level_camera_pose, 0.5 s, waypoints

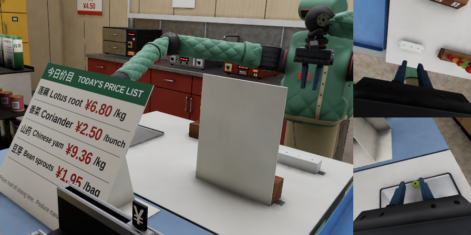R -306 404 1204, -44 71 -55, -78 0 63, 36. L 447 188 1100, 0 100 0, -78 0 63, 28. Base. Camera 476, 1 28 96, 100 -5 0
R424601551456571445422500563036 L612547525500600500422500563028 B500500500

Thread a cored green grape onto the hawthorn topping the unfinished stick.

R420603549455571445422500563036
